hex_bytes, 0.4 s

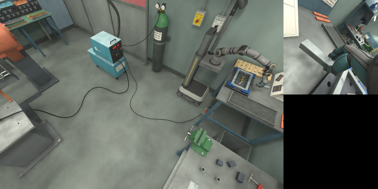R 1316 1070 836, 1 100 -1, -34 0 -94, 19, tips 13 23 104, 20 54 105, 4 55 106. Base. Camera 1325, -1 83 56, 100 2 0

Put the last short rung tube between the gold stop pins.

3515C47687EB91BA23F26800800800800800800800800800800800800
